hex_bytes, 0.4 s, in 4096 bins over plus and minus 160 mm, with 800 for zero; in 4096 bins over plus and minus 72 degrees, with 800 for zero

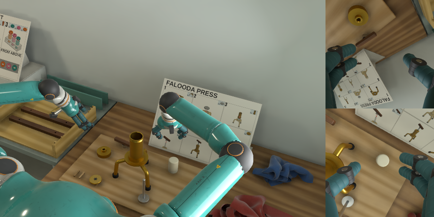R 67 954 1131, 5 91 40, 99 -11 11, 57, tips 0 -37 145, 12 37 146, -12 37 146. L -261 957 1224, 41 81 41, -39 -25 89, 70, tips 0 44 145, 12 -43 147, -12 -43 147. Base. Camera 1160, 2 59 80, 100 -4 0

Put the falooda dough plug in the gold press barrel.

6B78A4B0C7C88D494F8A180080080080080080080080080080080080080080080071F800800800800800800800800800800800800
